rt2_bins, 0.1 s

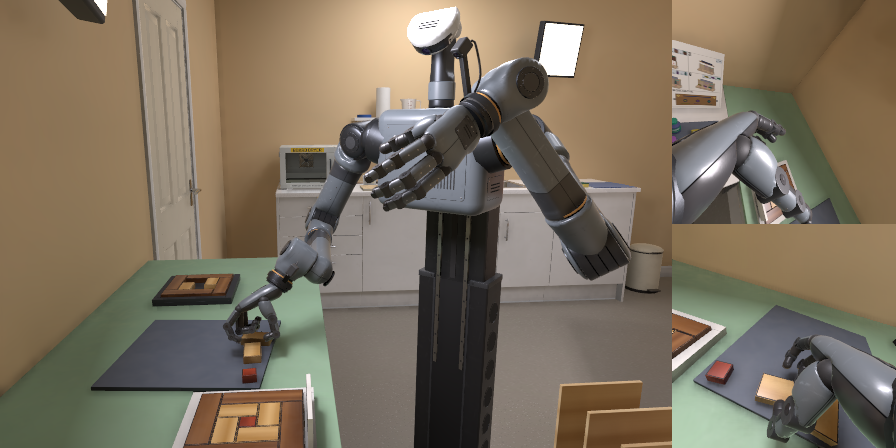R 487 -223 42, 27 27 -92, 63 -78 -4, 29, tips 17 15 108, 27 78 109, 6 44 75, -13 40 67. L 585 180 468, 25 -87 -43, -84 -42 35, 96, tips 17 13 122, 29 -106 123, 6 -107 125, -18 -107 121. Base. Camera 1163 553 524, -77 -61 -20, -62 78 0

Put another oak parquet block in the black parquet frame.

0 128 128 128 128 128 128 178 128 128 128 128 128 128 128 128 128 128 128 128 128 128 128 128 128 128 0 128 128 128 128 128 128 128 128 128 128 128 128 128 128 128
